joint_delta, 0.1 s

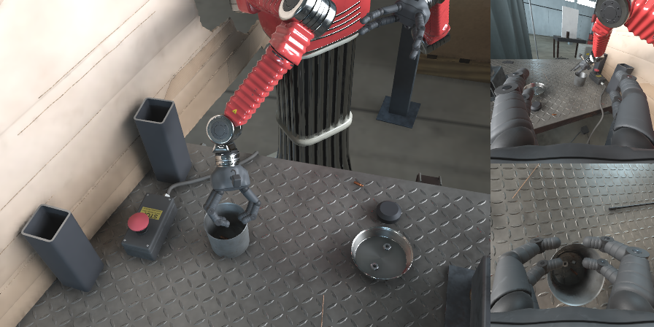R joints 114 -3 129 107 131 44 148, 530 -569 136, 59 -29 -76, -21 -96 20, 29, tips 18 -23 130, 18 23 131, -18 23 131, -18 -23 131. L joints 25 17 -18 143 -119 66 -88, 382 -20 362, 37 -92 -7, -92 -38 11, 126, tips 18 74 147, 18 -74 147, -18 -74 147, -18 74 147. Torso joints 552. Camera 1208 -776 1199, -60 23 -77, 46 88 -10

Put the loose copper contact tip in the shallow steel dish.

R518459515550508544464501t500500500i500500500m500501500r500500500 L500500499500499500500500
